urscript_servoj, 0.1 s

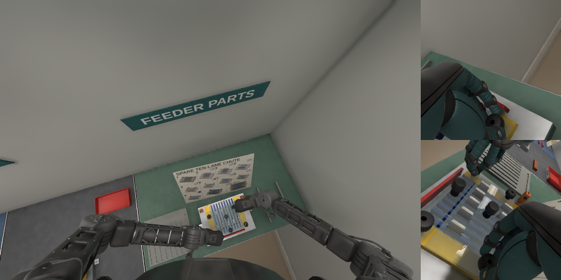R joints -7 46 -54 95 72 -42 -90, 166 -173 59, 0 0 -100, -29 96 0, 14, tips 14 34 124, 25 63 125, 5 63 125, -10 43 56. L joints 14 28 -105 95 9 -28 -4, 17 -21 59, 1 0 -100, 22 98 1, 13, tips 18 -34 124, 24 -63 125, 4 -61 125, -10 -43 56. Torso joints 734. Base. Head 0 69. Camera 216 0 992, 36 0 -93, 0 -100 0
servoj([-0.1189, 0.8083, -0.9447, 1.6564, 1.2535, -0.7385, -1.5757]) # right
rq_move(218) # right
set_thumb([0.014, 0.034, 0.124]) # right
set_index([0.025, 0.063, 0.125]) # right
set_middle([0.005, 0.063, 0.125]) # right
set_ring([-0.010, 0.043, 0.056]) # right
servoj([0.2405, 0.4967, -1.8337, 1.6576, 0.1637, -0.4834, -0.0740]) # left
rq_move(219) # left
set_thumb([0.018, -0.034, 0.124]) # left
set_index([0.024, -0.063, 0.125]) # left
set_middle([0.004, -0.061, 0.125]) # left
set_ring([-0.010, -0.043, 0.056]) # left
set_torso([0.734])
set_base([0.000, 0.000, 0.0000])
set_head([0.0004, 1.2005])

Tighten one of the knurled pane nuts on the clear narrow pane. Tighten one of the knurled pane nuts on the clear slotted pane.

servoj([-0.1431, 0.8132, -0.9283, 1.6657, 1.2453, -0.6999, -1.5323]) # right
rq_move(254) # right
set_thumb([0.021, 0.066, 0.108]) # right
set_index([0.021, 0.044, 0.118]) # right
set_middle([0.005, 0.046, 0.117]) # right
servoj([0.2991, 0.4755, -1.8922, 1.6547, 0.2296, -0.4836, -0.1164]) # left
rq_move(254) # left
set_thumb([0.015, -0.063, 0.110]) # left
set_index([0.021, -0.047, 0.119]) # left
set_middle([0.005, -0.046, 0.118]) # left
set_base([0.000, 0.000, -0.0001])
set_head([0.0016, 1.1975])
